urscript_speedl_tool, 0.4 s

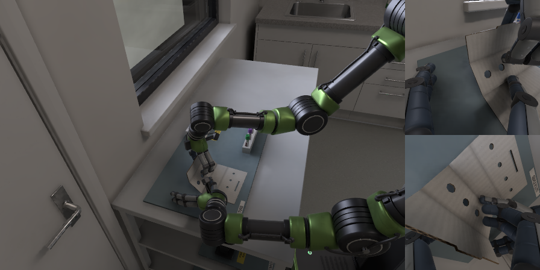R -38 735 662, 11 95 -29, 50 -31 -81, 32, tips 0 -26 130, 12 23 131, -12 23 130. L -71 748 592, -55 38 74, 82 11 56, 126, tips 0 75 146, 12 -74 147, -12 -74 147. Base. Camera 778, -3 65 76, 100 5 0

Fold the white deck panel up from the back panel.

speedl(in_tool([0.036, 0.059, -0.012, 0.00, 0.00, 0.00]), a=5) # right
rq_move(201) # right
set_thumb([0.000, 0.003, -0.001]) # right
set_index([0.000, 0.000, 0.000]) # right
set_middle([0.000, 0.000, 0.000]) # right
speedl(in_tool([0.000, 0.000, 0.000, 0.00, 0.00, 0.00]), a=5) # left
rq_move(0) # left
set_thumb([0.000, 0.000, 0.000]) # left
set_index([0.000, 0.000, 0.000]) # left
set_middle([0.000, 0.000, 0.000]) # left
set_base([0.000, 0.000, 0.000])
